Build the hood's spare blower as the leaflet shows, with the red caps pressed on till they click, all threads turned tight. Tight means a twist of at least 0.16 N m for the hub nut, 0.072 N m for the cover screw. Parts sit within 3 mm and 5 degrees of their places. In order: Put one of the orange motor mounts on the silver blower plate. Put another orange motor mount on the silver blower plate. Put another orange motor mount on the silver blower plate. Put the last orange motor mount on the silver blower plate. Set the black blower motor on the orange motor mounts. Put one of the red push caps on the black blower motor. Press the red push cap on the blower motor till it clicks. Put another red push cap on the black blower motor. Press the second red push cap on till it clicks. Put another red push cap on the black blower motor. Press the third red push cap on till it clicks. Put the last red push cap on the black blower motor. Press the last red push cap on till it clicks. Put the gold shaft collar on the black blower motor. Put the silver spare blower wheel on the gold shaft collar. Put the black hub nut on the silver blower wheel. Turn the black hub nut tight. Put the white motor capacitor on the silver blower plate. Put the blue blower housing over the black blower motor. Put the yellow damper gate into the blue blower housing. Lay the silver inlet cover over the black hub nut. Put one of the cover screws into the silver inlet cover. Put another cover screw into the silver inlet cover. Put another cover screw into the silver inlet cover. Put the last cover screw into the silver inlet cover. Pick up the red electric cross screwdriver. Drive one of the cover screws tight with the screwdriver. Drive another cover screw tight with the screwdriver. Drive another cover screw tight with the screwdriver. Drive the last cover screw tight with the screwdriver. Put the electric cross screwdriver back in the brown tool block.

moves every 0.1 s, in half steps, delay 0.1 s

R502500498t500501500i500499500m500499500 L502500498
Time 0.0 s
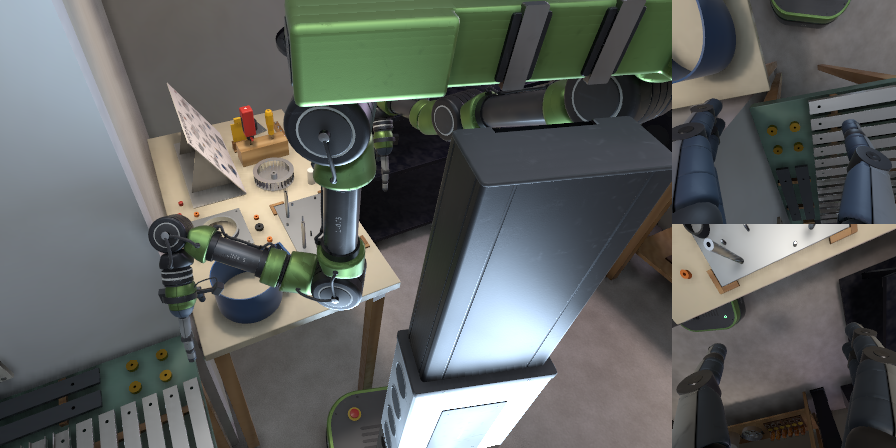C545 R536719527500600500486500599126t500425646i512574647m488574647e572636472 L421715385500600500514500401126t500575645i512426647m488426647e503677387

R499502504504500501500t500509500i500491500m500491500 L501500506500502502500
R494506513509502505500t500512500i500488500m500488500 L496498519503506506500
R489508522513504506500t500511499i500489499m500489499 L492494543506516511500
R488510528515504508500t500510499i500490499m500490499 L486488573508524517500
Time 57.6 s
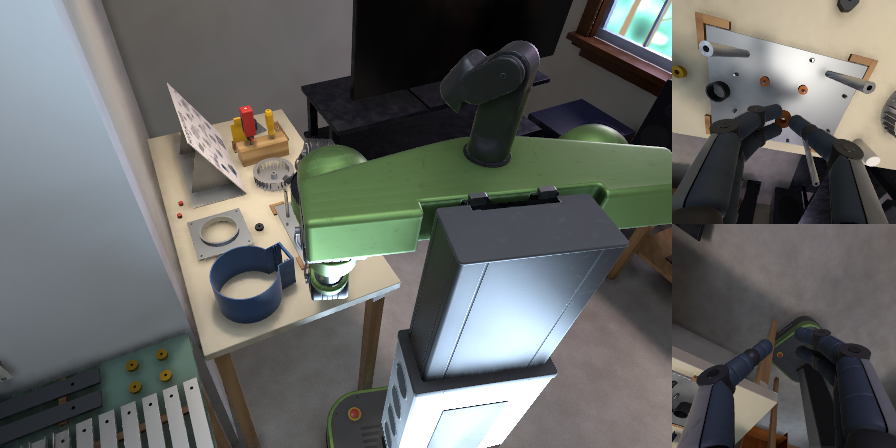C545 R584743501500600500590500456024t500479646i512520647m488520647e607735422 L482736511500600500449500586006t500514645i512490647m488491646e497729424

L583584485500518500500
L555574491
L529558494500506498500
L512536496
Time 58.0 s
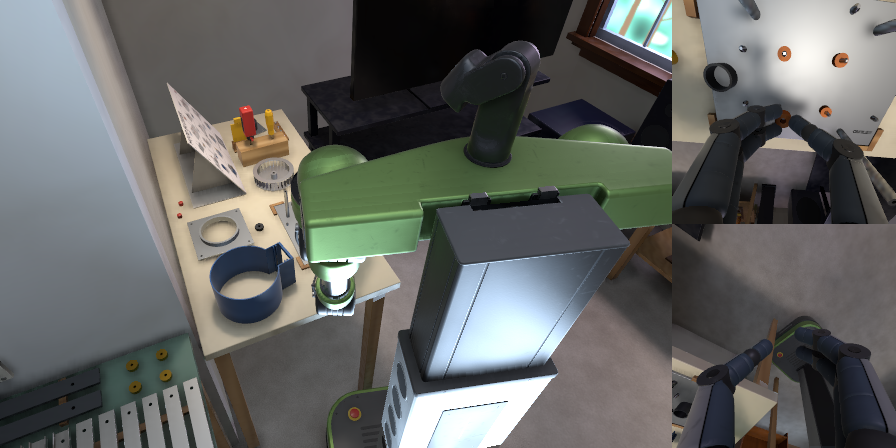C545 R584743501500600500590500456024t500479646i512520647m488520647e607735422 L497749509499600500458500591006t500514645i512490647m488491646e501733416

hold
hold
hold
hold
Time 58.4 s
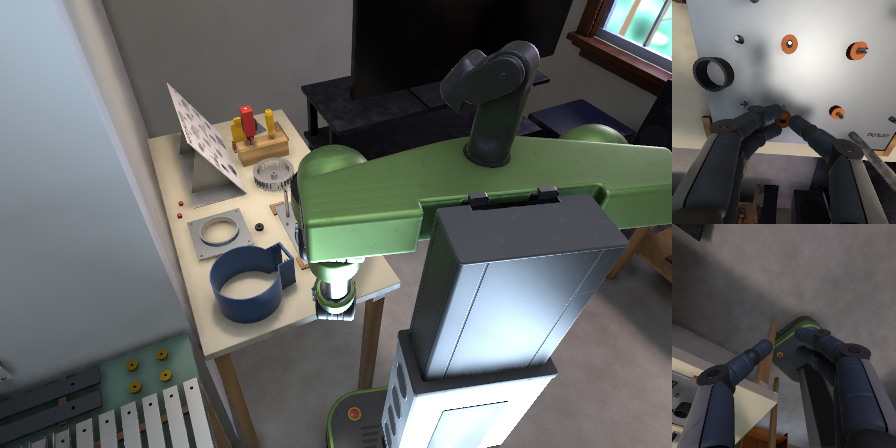C545 R584743501500600500590500456024t500479646i512520647m488520647e607735422 L498753508500600500459500591006t500514645i512490647m488491646e501733413

hold
hold
L498502500
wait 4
L500504498498500500500
L500506498496500501500
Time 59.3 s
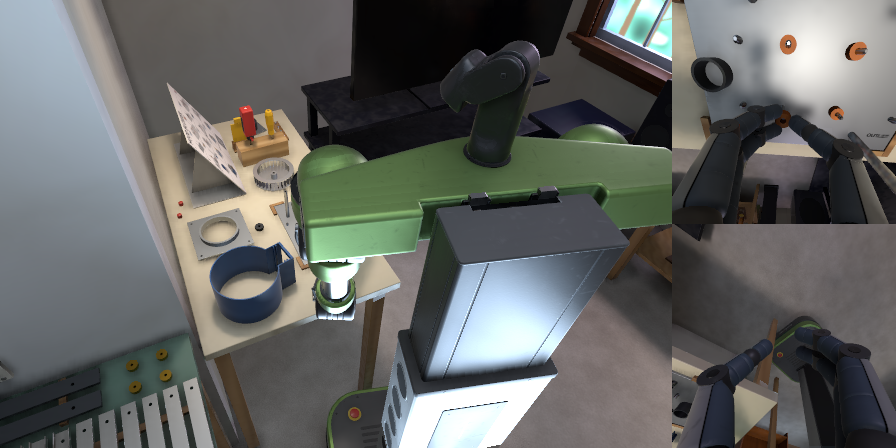C545 R584743501500600500590500456024t500479646i512520647m488520647e607735422 L498753509500600500459500591006t500514645i512490647m488491646e501733413

L500506500494500501500
L500506500
L500506500496500501500
hold
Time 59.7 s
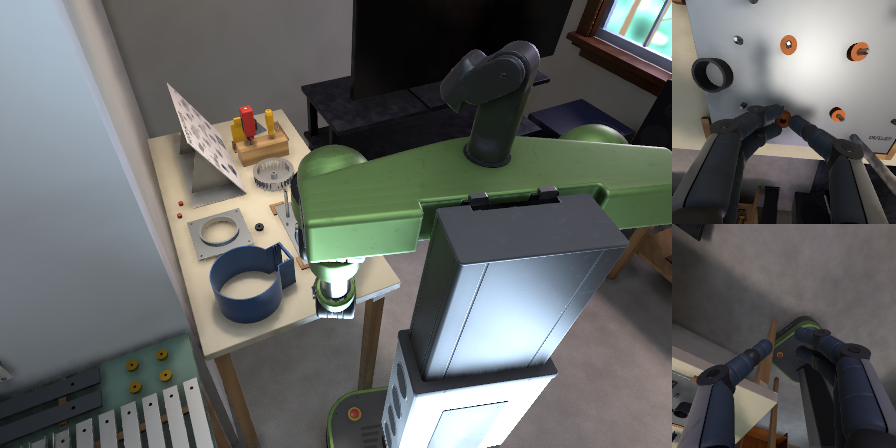C545 R584743501500600500590500456024t500479646i512520647m488520647e607735422 L498754509500600498459502591006t500514645i512490647m488491646e501733415

L500506498
L500508498
L500512498
L500514498
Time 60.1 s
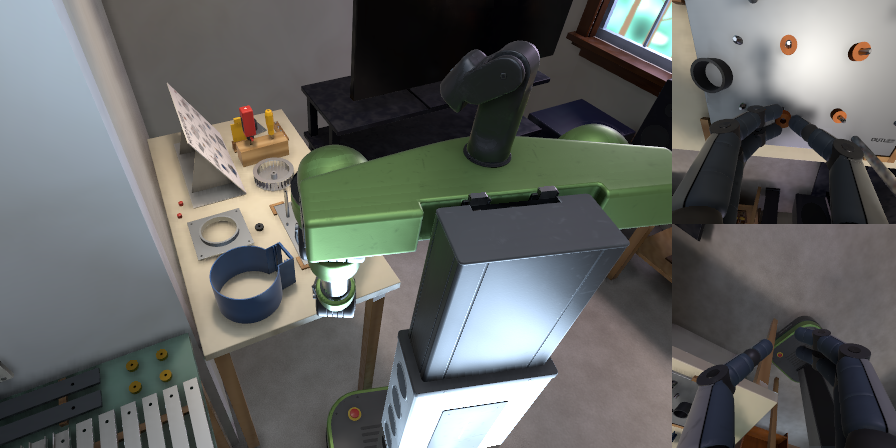C545 R584743501500600500590500456024t500479646i512520647m488520647e607735422 L498755509500600496459503591006t500514645i512490647m488491646e501733415

L500520498
L500526498
L500532498
L500530500
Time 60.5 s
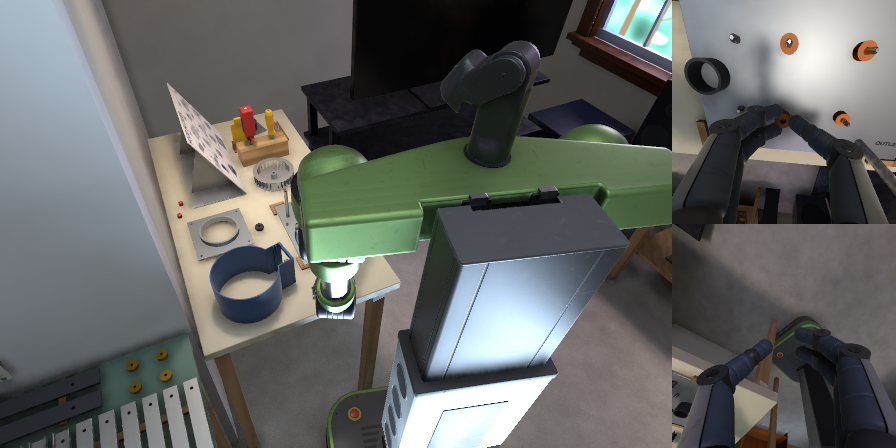C545 R584743501500600500590500456024t500479646i512520647m488520647e607735422 L498757509500600496459503591006t500514645i512489647m488491646e501733414

L500522500
Li500508497
hold
hold
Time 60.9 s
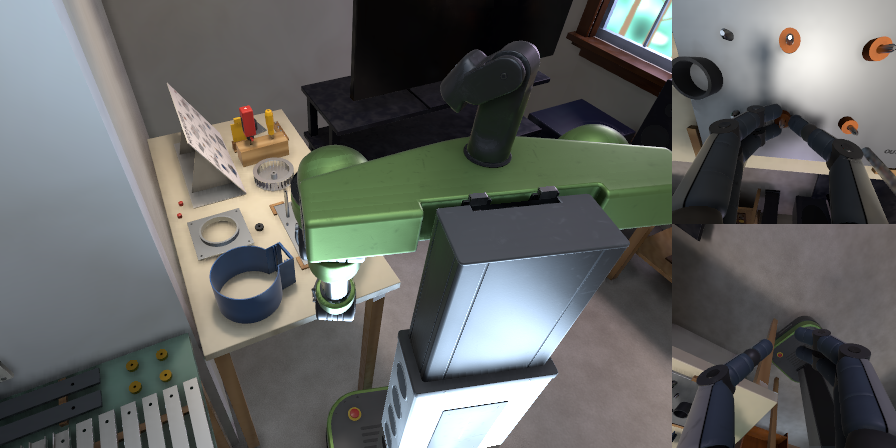C545 R584743501500600500590500456024t500479646i512520647m488520647e607735422 L498761509500600496459503591006t500513645i512489647m488491646e501733413

Lt500495498i500506497m500505498
Lt500498499i500502499m500502499
Lt500501500i500499500m500499500
Lt500502500i500498500m500498500
